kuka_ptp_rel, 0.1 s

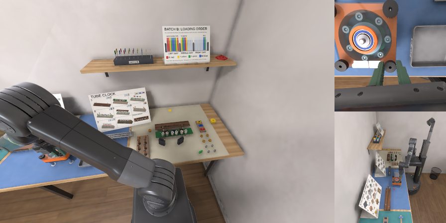R joints -70 53 66 0 61 65, 326 552 110, 0 0 -100, 9 -100 0, 25. Torso joints 495. Base. Head -9 41. Camera -86 -9 723, 74 -11 -66, -15 -99 0

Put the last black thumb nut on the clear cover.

PTP_REL {A1 0.00, A2 0.00, A3 0.00, A4 -0.01, A5 0.00, A6 3.33}
GRIP(19.0)
